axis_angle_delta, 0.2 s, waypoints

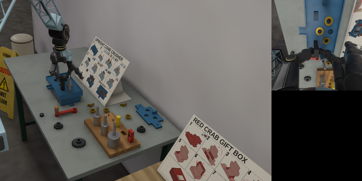R 582 497 154, 4 0 -100, 100 -2 4, 10, tips 0 -19 175, 30 98 175, 0 14 178, -30 100 175. Base. Camera 86 -879 973, 51 69 -52, 83 -54 10

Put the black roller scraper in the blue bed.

position: 0.0 0.0 -0.5; rotation: 0.73 -0.68 0.08 0.1; gripper: 0.0; thumb: 0.0 1.8 -0.7; index: 0.0 0.1 0.0; middle: 0.0 -2.6 -1.3; ring: 0.0 0.0 0.0
base: 0.0 0.0 0.0
